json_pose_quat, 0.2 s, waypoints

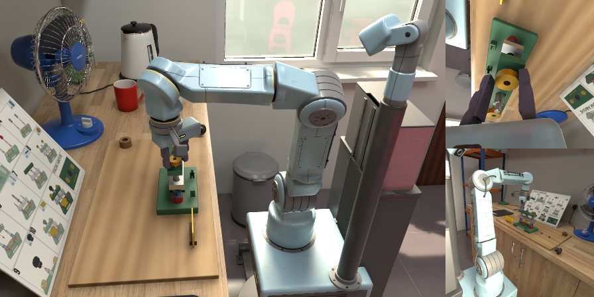R 413 153 153, 0 -1 -100, 84 54 0, 37. Base. Camera 358 889 664, -8 -84 -54, -100 8 1
{"arm": {"position": [0.413, 0.153, 0.153], "rotation": [0.002, 0.481, 0.877, -0.002], "gripper": 0.037}, "base": [0.000, 0.000, 0.000]}

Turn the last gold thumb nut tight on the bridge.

{"arm": {"position": [0.408, 0.159, 0.154], "rotation": [-0.001, 0.259, 0.966, -0.001], "gripper": 0.043}}
